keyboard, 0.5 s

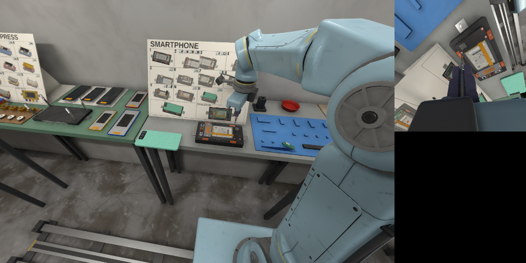R 145 326 416, 1 100 -1, -53 0 -85, 7. Base. Head 8 46. Camera 427, 0 72 70, 100 0 0

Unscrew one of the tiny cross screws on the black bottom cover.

> d2 f3 s2 e34 x7
